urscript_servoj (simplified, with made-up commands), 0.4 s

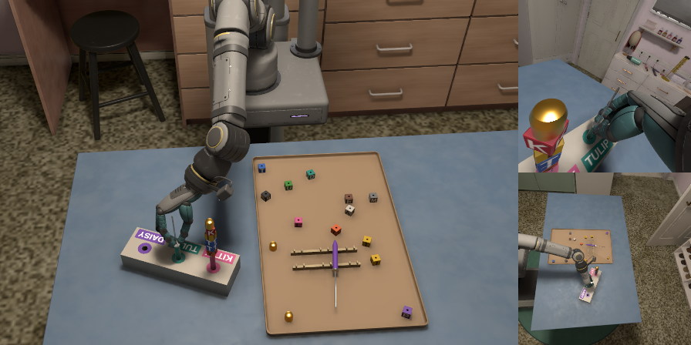R joints 15 42 9 75 125 -51 -61, 624 -184 935, 36 -1 -93, 0 -100 1, 3, tips 13 32 104, 20 47 105, 5 47 106. Torso joints 515. Base. Camera 1356 -87 1852, -70 6 -71, 8 100 0
servoj([0.2616, 0.7390, 0.1555, 1.3020, 2.1830, -0.8837, -1.0643])
rq_move(247)
set_thumb([0.013, 0.032, 0.104])
set_index([0.020, 0.047, 0.105])
set_middle([0.005, 0.047, 0.106])
set_torso([0.515])
set_base([0.000, 0.000, 0.0000])

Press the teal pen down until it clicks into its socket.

servoj([0.2690, 0.7323, 0.1698, 1.2806, 2.2004, -0.9120, -1.0990])
rq_move(157)
set_thumb([0.011, 0.016, 0.104])
set_index([0.019, 0.061, 0.105])
set_middle([0.005, 0.061, 0.105])
set_base([0.000, 0.000, -0.0001])
